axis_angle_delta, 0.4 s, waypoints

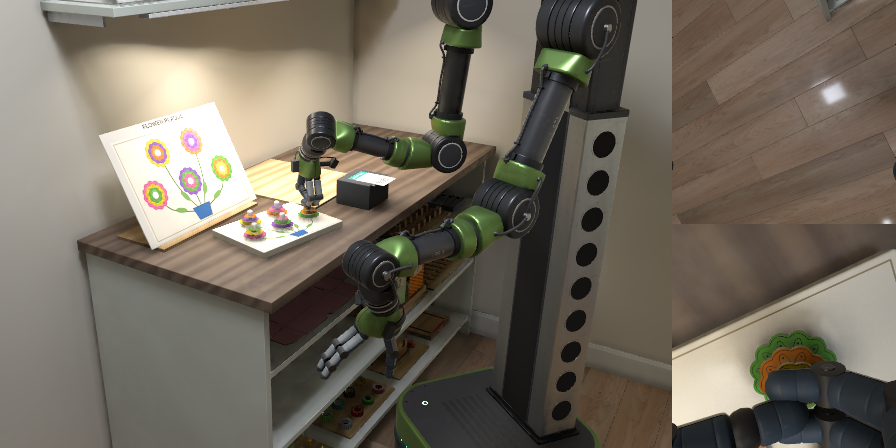R 449 -312 848, 2 0 -100, -12 99 0, 0, tips 0 2 119, 12 0 125, -12 0 125. L 564 328 765, 32 -11 -94, -95 -7 -31, 126, tips 0 75 145, 12 -74 147, -12 -74 147. Base. Camera 1011 1373 1538, -33 -86 -39, -94 35 1

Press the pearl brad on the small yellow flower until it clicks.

right position: 0.0 0.1 0.7; rotation: 0.00 1.00 0.09 0.9; thumb: 0.0 1.3 -0.9; index: 0.0 -1.4 -0.8; middle: 0.0 -1.4 -0.7
left position: 0.1 -0.1 0.0; rotation: 0.94 0.35 0.01 0.2
base: 0.0 0.0 0.0
